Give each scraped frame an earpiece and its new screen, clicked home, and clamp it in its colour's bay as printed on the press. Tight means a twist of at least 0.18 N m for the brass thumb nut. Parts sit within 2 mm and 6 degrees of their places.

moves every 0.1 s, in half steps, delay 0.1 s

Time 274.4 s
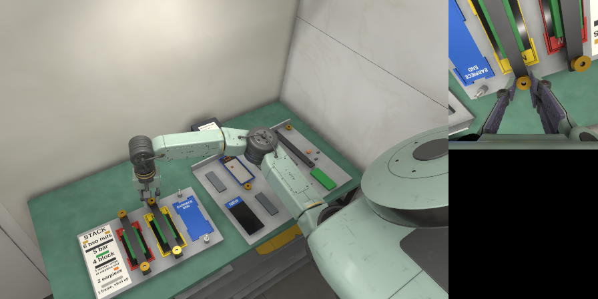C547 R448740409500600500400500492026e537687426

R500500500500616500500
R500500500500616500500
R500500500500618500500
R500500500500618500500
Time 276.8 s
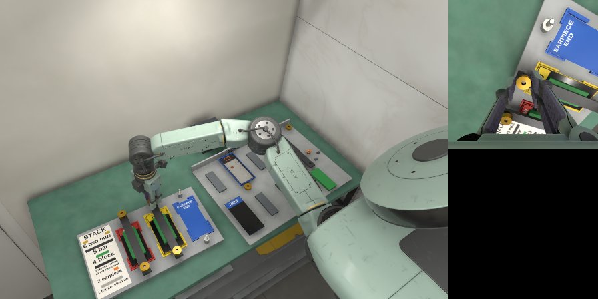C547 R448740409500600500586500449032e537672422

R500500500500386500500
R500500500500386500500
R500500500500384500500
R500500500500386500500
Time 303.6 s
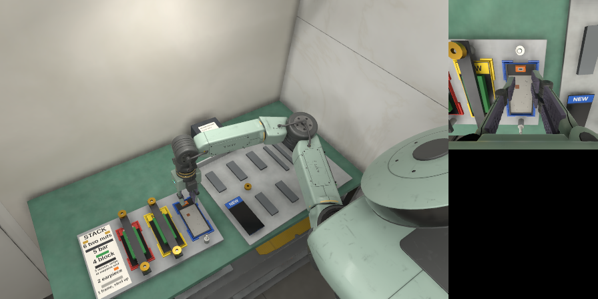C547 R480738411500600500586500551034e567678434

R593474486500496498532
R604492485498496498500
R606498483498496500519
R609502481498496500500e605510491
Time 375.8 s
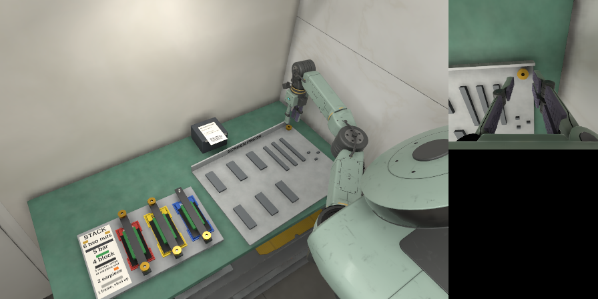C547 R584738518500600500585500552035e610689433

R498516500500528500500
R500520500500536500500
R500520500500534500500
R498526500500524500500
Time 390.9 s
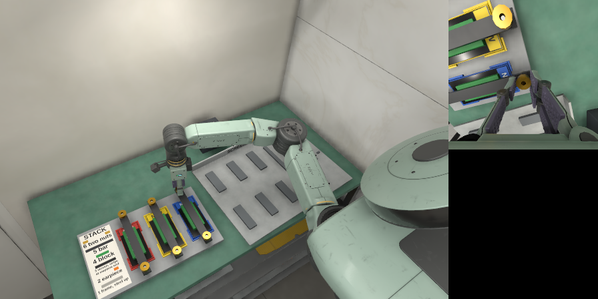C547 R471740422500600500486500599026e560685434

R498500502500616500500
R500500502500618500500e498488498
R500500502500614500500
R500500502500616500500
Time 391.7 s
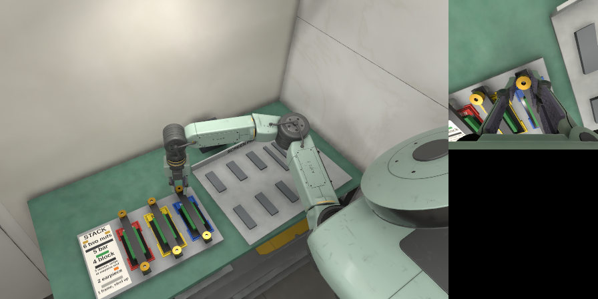C547 R470740422500600500600500504026e561677433

R500500502500614500500
R502500502500614498500
R502500502500608498507e497480493
R502500502500572500500
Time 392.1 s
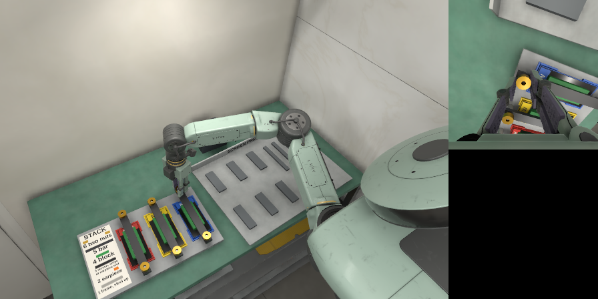C547 R470740423500600500570500429026e561672431

R500500500500522500500
R500502500500460500500
R500502500500412500500
R500500500500390500500
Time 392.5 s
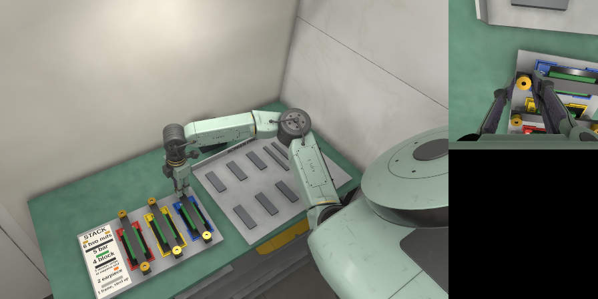C547 R471740423500600500570500429033e560671431

R498498498500384500500
R498500498500386500500
R500500500500386500500
R502500500500384500500
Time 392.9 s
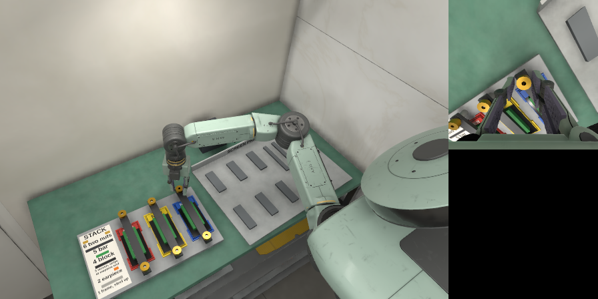C547 R470740423500600500600500504033e560676433

R500500500502386500500
R500502498500386500500
R500500498500384500500
R500500500500384500500
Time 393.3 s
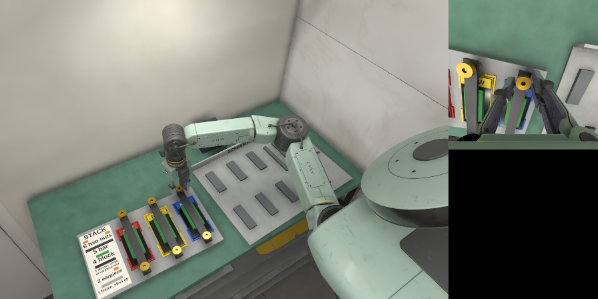C547 R471740423500600500565500576033e560680434

R500500500500384500500
R500500500500384500500e501524504
R502500500500386500500
R502502500500386500500
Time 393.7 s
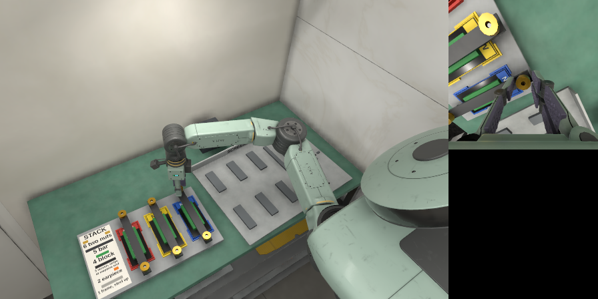C547 R471740422500600500487500599033e560684434

R500500500500386500500
R500500500500384500500
R500500500500384500500
R500500500500386500500
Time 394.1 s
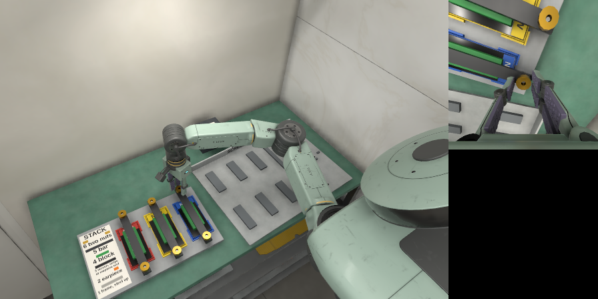C547 R471740423500600500418500557033e560687435

R500500500500386500500
R500500502500386500500
R500500502500384500500
R500500500500384500500
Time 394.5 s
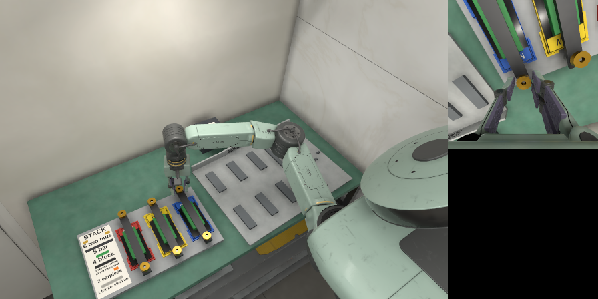C547 R471740423500600500403500478033e560689435

R500500500500384500500
R500500500500386500500
R500500502500392500491
R500500500500428500500
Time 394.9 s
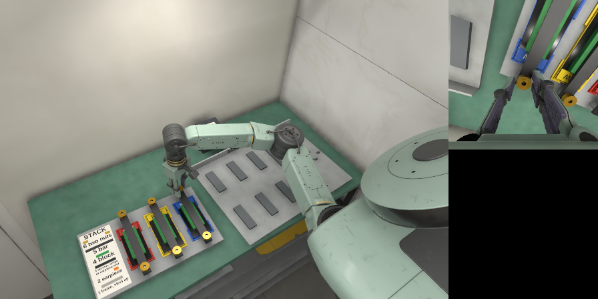C547 R471740423500600500450500413033e559691435

R500500500500470500500
hold
hold
R500500500500546500500
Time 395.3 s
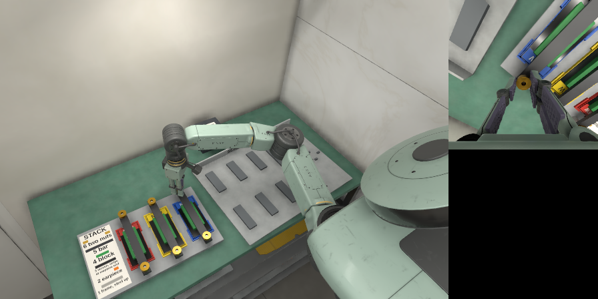C547 R471740423500600500471500404026e559692435

R500500500500592500500e502500500
R500500500500614500500
R500500500500614500500
R500500500500618500500
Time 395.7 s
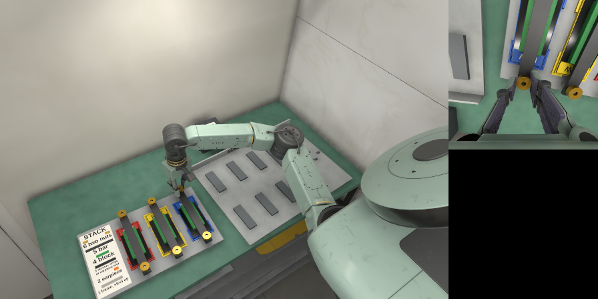C547 R471740423500600500420500440026e560692435

R500500500500616500500
R500500500500616500500
R500500500500616500500
R500500500500616500500
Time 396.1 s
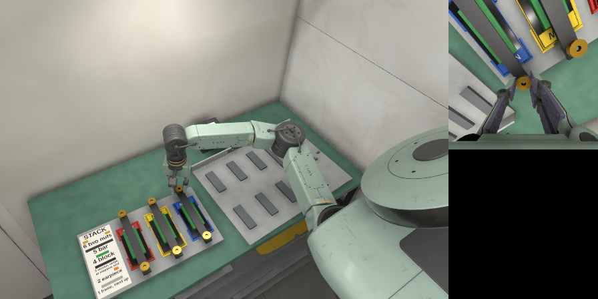C547 R471740422500600500402500519026e560689435

R500500500500614500500e498496500
R500500500500616500500
R500500500500616500500
R500500502500616500500
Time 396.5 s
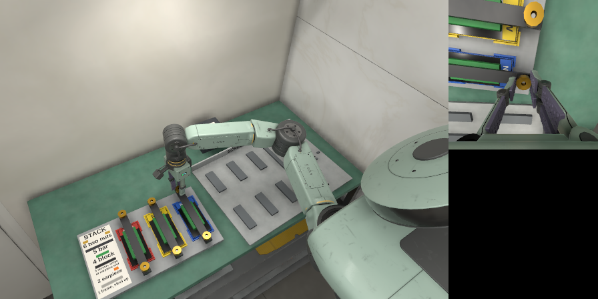C547 R471740422500600500448500585026e560687435

R500500502498616500500
R500500502498614500500
R500500500500616498500
R500500500500616498500
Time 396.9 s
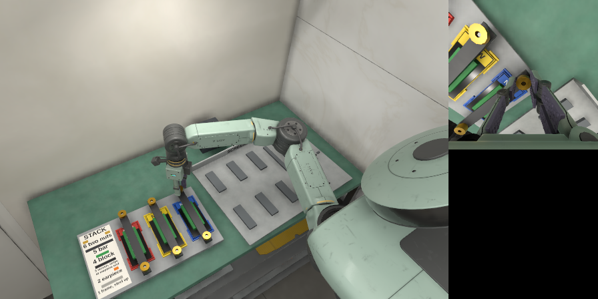C547 R471740422500600499527501596026e561684435

R500500502500616500500
R500500502500614500500
R500500502500616500500
R500500500500614500500
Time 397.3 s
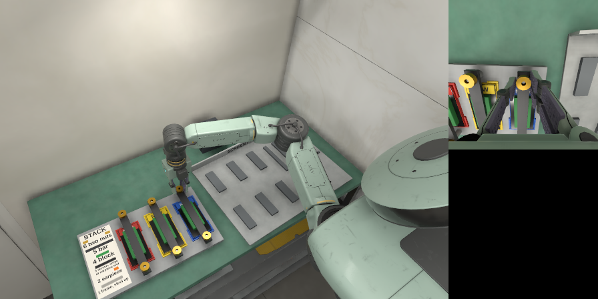C547 R470740423500600500590500543026e561680434

R500500500500614500500
R500500500500616498500
R500500500500616500500
R500500500500614500500e499484494
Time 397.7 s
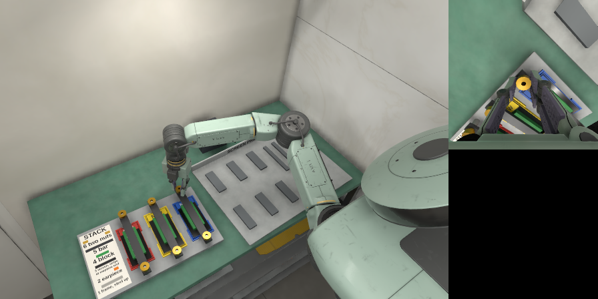C547 R471740423500600500593500463026e561675432

R500500500498608500507
R500500500498570500500
R500500500500522500500
R500500500502460500500
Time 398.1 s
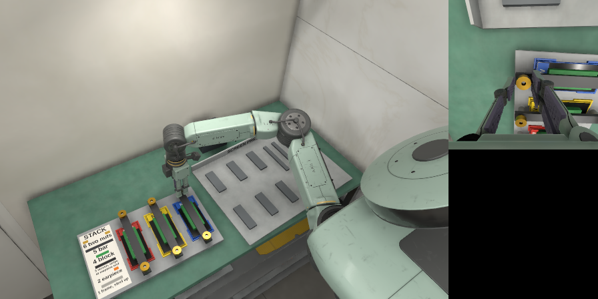C547 R471740423500600500554500416033e561672431

R500500500500412500500
R500500500500388500500
R500500500500384500500
R500500500500386500500
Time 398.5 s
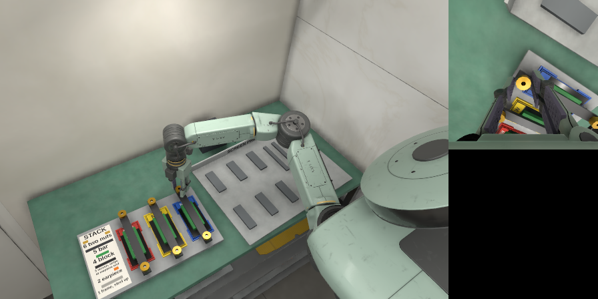C547 R471740423500600500593500463033e561675432

R500500500500384500500
R500502500500384500500
R500500500500384500500
R500500498500384500500
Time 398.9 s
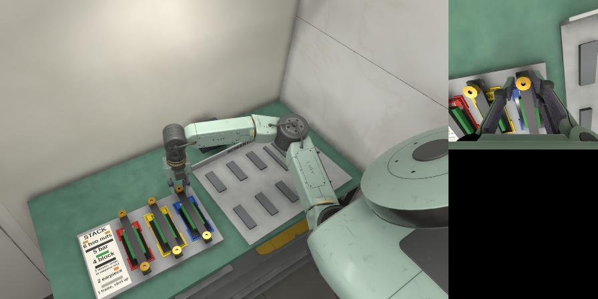C547 R471740423500600500590500543033e561679433

R500500498502384502500
R500500498500384500500
R500500500500384500500
R500500500500386500500
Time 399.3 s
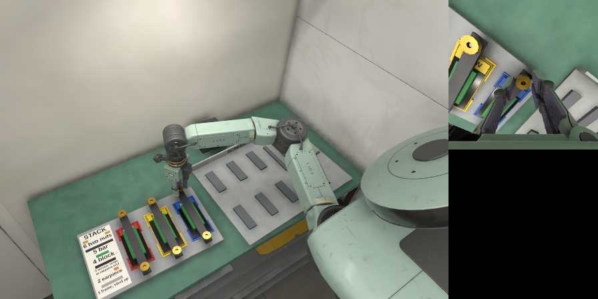C547 R471740422500600500528500596033e561683434

R502500500500386500500
R502500500500386500500
R500500500500386500500
R500500500500386500500
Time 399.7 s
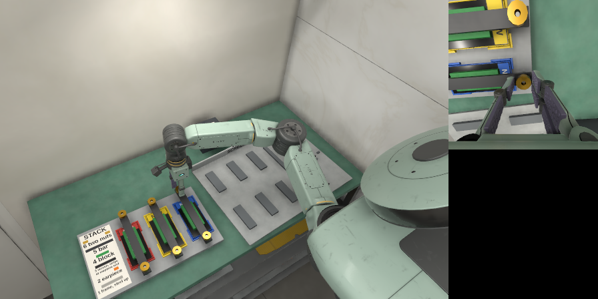C547 R471740422500600500448500585033e560686435

R500500502500386500500
R500500502500384500500
R500500500500384500500
R500500500500382500500
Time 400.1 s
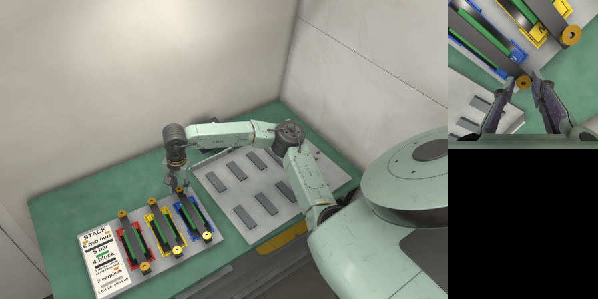C547 R471740423501600500402501519033e560688435

R500502500500384502500e502516502
R500502502500384502500
R500500502502388500500
R500498500502386500500
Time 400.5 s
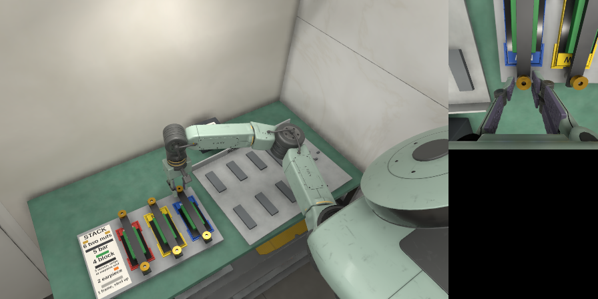C547 R471740423500600500420500439033e560691435

R500500500500394500491
R500500500500430500500
R500500500500472500500
hold
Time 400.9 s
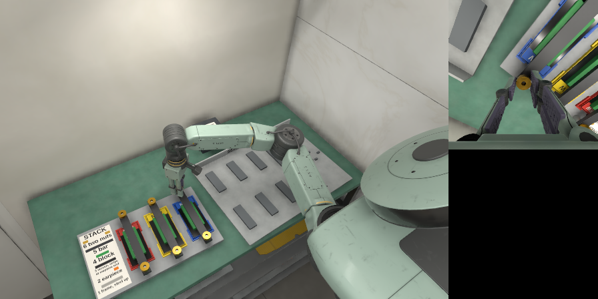C547 R471740423500600500470500405026e560692435

hold
hold
hold
R502500502500548498500
R502500502500594498500e498498500
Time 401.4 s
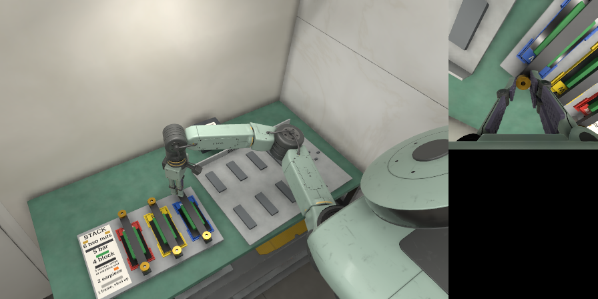C547 R471740423500600500469500405026e560692435

R502500502500616500500
R502500500500616500500
R502500500500620500500
R502500500500618498500
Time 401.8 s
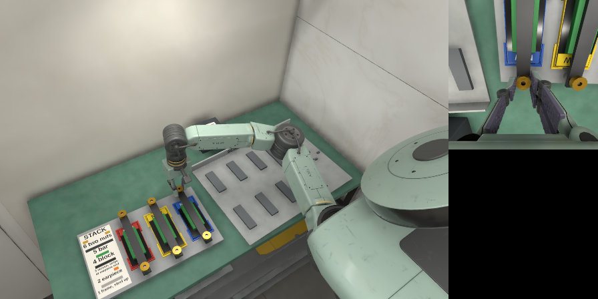C547 R471740423500600500410500456026e560691435

R502500500500618498500
R502500500500620500500
R502500500500616500500
R500500500500614500500e500496500
